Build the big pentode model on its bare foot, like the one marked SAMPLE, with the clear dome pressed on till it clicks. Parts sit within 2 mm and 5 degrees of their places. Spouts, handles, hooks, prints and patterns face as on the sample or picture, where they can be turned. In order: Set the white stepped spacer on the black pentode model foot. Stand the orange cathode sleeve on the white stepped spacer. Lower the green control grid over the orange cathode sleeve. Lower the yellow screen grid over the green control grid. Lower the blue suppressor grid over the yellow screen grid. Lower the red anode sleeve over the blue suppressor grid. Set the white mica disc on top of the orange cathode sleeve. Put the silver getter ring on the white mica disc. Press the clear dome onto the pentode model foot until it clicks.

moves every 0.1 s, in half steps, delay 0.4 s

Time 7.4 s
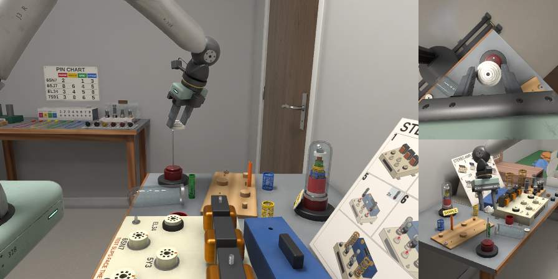C512 R475533456463589528560500580044e434442388

hold
hold
R502510500
R504522503
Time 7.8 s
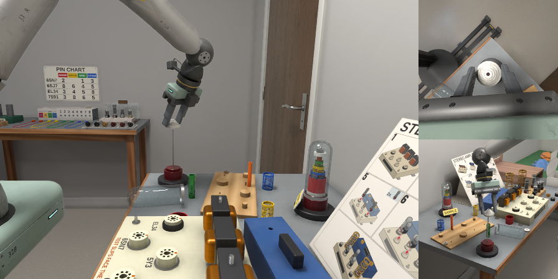C512 R472534461462588528560500580044e433443391

R504528503
R502530500
R500546500
R500566500
R502578500
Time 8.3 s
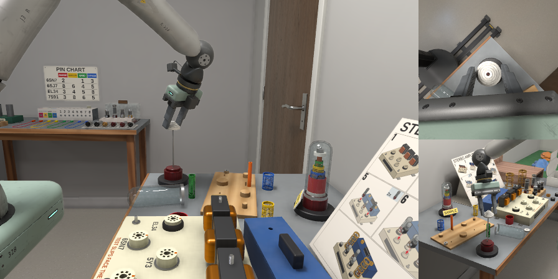C512 R473537461463588528560500580044e434443391

R500580500
R500572500
R500562500
R500546500
